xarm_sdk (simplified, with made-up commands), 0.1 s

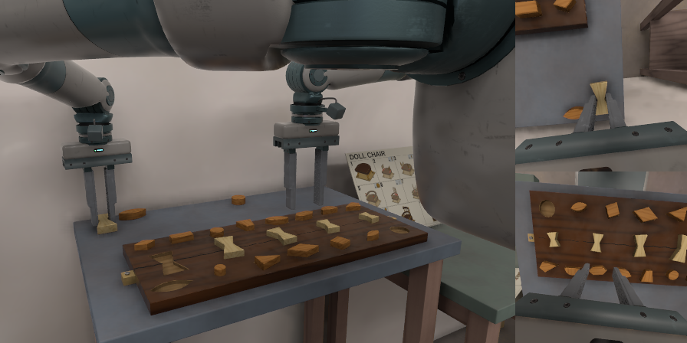R 530 -27 62, -1 0 -100, 5 100 0, 56. L 723 357 21, 0 0 -100, -8 100 0, 23. Base. Camera -144 419 318, 87 -43 -23, -44 -90 0
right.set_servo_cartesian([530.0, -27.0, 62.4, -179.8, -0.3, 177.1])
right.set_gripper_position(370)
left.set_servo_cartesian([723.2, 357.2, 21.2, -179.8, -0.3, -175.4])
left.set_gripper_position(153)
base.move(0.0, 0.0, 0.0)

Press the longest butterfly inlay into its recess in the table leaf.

right.set_servo_cartesian([598.2, -9.4, 63.2, -179.8, -0.3, 178.0])
left.set_servo_cartesian([713.0, 354.7, 45.6, -179.8, -0.3, -175.4])
left.set_gripper_position(78)
